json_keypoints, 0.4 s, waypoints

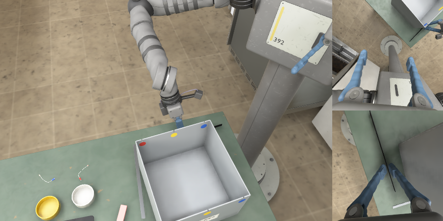R 445 -184 34, -1 32 -95, 63 74 24, 8. L 316 125 402, 0 0 -100, -7 -100 0, 124. Camera 919 102 894, -48 -36 -80, -62 79 1
{"right": {"points": [446.4, -223.2, 147.2, 435.9, -194.7, 30.3, 453.5, -173.9, 37.1]}, "left": {"points": [316.4, 125.2, 522.1, 311.5, 53.1, 402.3, 321.1, 196.8, 402.0]}}

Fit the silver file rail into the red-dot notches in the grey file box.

{"right": {"points": [483.6, -255.0, 166.6, 481.2, -220.7, 50.8, 508.6, -212.8, 56.1]}}
